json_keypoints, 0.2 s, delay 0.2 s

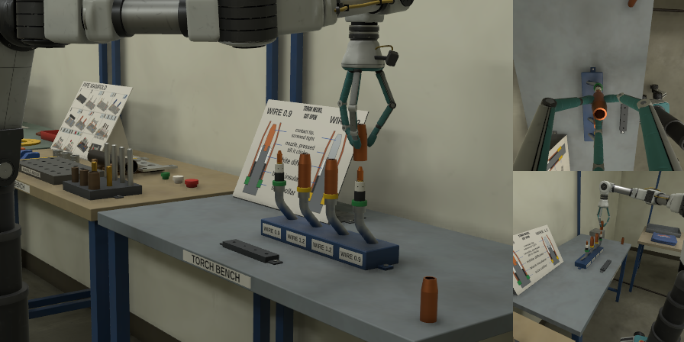R 540 -531 256, 0 0 -100, -77 64 0, 21, tips 0 -16 198, 15 9 199, -15 9 199. Base. Camera -818 -1569 482, 70 69 -17, 70 -71 1
{"arm": {"points": [539.5, -531.6, 375.9, 555.3, -544.5, 255.9, 523.7, -518.2, 255.9], "thumb": [0.0, -15.8, 198.1], "index": [14.7, 9.4, 199.4], "middle": [-15.3, 8.9, 199.1]}, "base": [0.0, 0.0, 0.000]}

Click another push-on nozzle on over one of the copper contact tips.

{"arm": {"points": [545.8, -535.3, 349.5, 559.6, -548.4, 228.6, 522.3, -517.4, 230.7], "thumb": [0.0, 10.4, 188.0], "index": [-22.9, -13.8, 179.4], "middle": [21.2, -12.4, 180.1]}, "base": [0.1, 0.0, 0.000]}
